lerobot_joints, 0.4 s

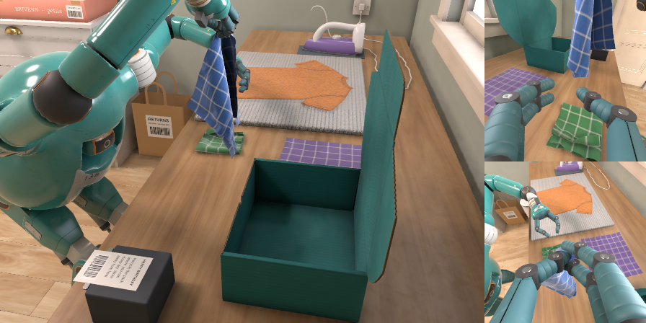R joints 150 49 -57 66 130 -85 64, 519 62 1137, -5 77 -64, 100 7 0, 0, tips 0 2 143, 12 3 146, -12 -8 142. L joints 134 137 -96 135 -13 32 -161, 444 250 926, 54 -81 -24, -83 -56 -1, 30, tips 0 24 146, 12 -23 147, -12 -23 147. Torso joints 227. Base. Camera 953 -783 1382, -36 77 -53, 91 42 0
{"right_j1.pos": 150.2, "right_j2.pos": 49.3, "right_j3.pos": -56.7, "right_j4.pos": 65.6, "right_j5.pos": 130.3, "right_j6.pos": -84.5, "right_j7.pos": 63.7, "right_grip.pos": 0, "right_thumb_x.pos": 0.0, "right_thumb_y.pos": 1.5, "right_thumb_z.pos": 142.7, "right_index_x.pos": 11.5, "right_index_y.pos": 2.5, "right_index_z.pos": 146.3, "right_middle_x.pos": -11.5, "right_middle_y.pos": -8.1, "right_middle_z.pos": 142.4, "left_j1.pos": 134.4, "left_j2.pos": 137.4, "left_j3.pos": -96.1, "left_j4.pos": 135.3, "left_j5.pos": -13.1, "left_j6.pos": 32.4, "left_j7.pos": -161.2, "left_grip.pos": 24, "left_thumb_x.pos": 0.0, "left_thumb_y.pos": 24.1, "left_thumb_z.pos": 145.7, "left_index_x.pos": 11.5, "left_index_y.pos": -22.7, "left_index_z.pos": 146.7, "left_middle_x.pos": -11.5, "left_middle_y.pos": -23.4, "left_middle_z.pos": 146.9, "t1.pos": 227.5, "forward.pos": 0.0, "left.pos": 0.0, "turn_left.pos": 0.0}

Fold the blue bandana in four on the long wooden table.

{"right_j1.pos": 150.2, "right_j2.pos": 49.3, "right_j3.pos": -56.7, "right_j4.pos": 65.5, "right_j5.pos": 130.3, "right_j6.pos": -84.6, "right_j7.pos": 63.7, "right_grip.pos": 0, "right_thumb_x.pos": 0.0, "right_thumb_y.pos": 25.3, "right_thumb_z.pos": 125.8, "right_index_x.pos": 11.5, "right_index_y.pos": -21.3, "right_index_z.pos": 131.8, "right_middle_x.pos": -11.5, "right_middle_y.pos": -22.3, "right_middle_z.pos": 133.1, "left_j1.pos": 134.3, "left_j2.pos": 137.4, "left_j3.pos": -96.0, "left_j4.pos": 135.3, "left_j5.pos": -13.1, "left_j6.pos": 32.4, "left_j7.pos": -161.2, "left_grip.pos": 24, "left_thumb_x.pos": 0.0, "left_thumb_y.pos": 23.9, "left_thumb_z.pos": 145.6, "left_index_x.pos": 11.5, "left_index_y.pos": -22.9, "left_index_z.pos": 146.8, "left_middle_x.pos": -11.5, "left_middle_y.pos": -23.5, "left_middle_z.pos": 147.0, "t1.pos": 227.5, "forward.pos": 0.0, "left.pos": 0.0, "turn_left.pos": 0.0}
